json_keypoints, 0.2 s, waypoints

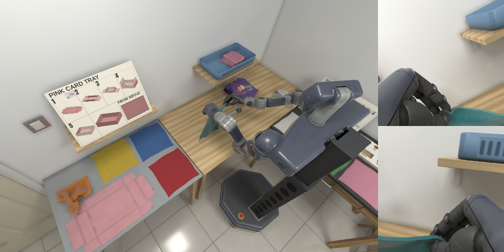R 529 24 234, 37 60 -71, 90 -5 43, 0, tips 17 39 125, 23 52 126, 5 49 127, -13 47 122, -28 49 109. L 469 208 326, 42 -22 -88, -90 -6 -42, 0, tips 15 -44 123, 21 -56 126, 4 -55 124, -13 -50 122, -28 -53 109. Base. Camera -76 751 1225, 48 -33 -81, -55 -84 2
{"right": {"points": [484.7, -47.8, 319.1, 520.0, 24.6, 229.6, 538.0, 23.6, 238.2], "thumb": [16.6, 38.7, 125.2], "index": [22.6, 51.5, 126.0], "middle": [4.8, 49.2, 126.9], "ring": [-12.7, 47.1, 121.8], "little": [-27.9, 48.8, 109.4]}, "left": {"points": [418.2, 234.5, 431.4, 460.2, 207.8, 321.8, 478.3, 209.0, 330.2], "thumb": [15.3, -43.6, 123.2], "index": [21.2, -56.0, 125.8], "middle": [3.8, -55.2, 124.2], "ring": [-12.5, -50.3, 121.9], "little": [-27.7, -52.9, 109.2]}, "base": [0.0, 0.0, 0.000]}

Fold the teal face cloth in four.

{"right": {"points": [483.5, -57.4, 332.7, 514.7, 9.4, 237.5, 532.8, 10.2, 246.1], "thumb": [17.4, 59.9, 116.9], "index": [20.3, 39.1, 120.9], "middle": [5.0, 41.4, 122.8], "ring": [-12.6, 47.3, 121.8], "little": [-27.8, 48.8, 109.4]}, "left": {"points": [409.7, 239.3, 418.4, 454.4, 202.8, 312.8, 472.2, 203.6, 321.9], "thumb": [16.6, -57.2, 117.4], "index": [20.3, -46.2, 122.3], "middle": [4.1, -52.2, 123.0], "ring": [-12.5, -50.7, 121.9], "little": [-27.6, -52.9, 109.2]}, "base": [-0.1, 0.0, 0.001]}
